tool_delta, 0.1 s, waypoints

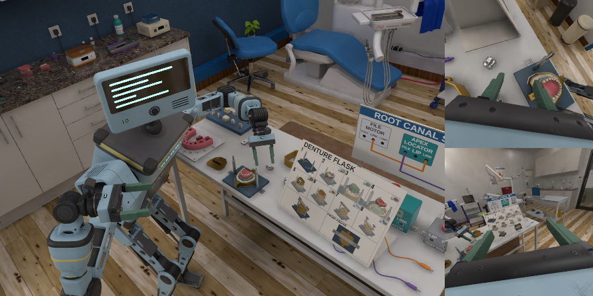R -278 695 704, 99 7 12, 13 -13 -98, 110. L 91 1027 1222, 7 79 -60, -99 0 -10, 60. Base. Camera 1969, -6 61 79, 100 9 0

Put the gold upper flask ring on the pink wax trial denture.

R500500500500500500500 L496473497516498479500 B500500500
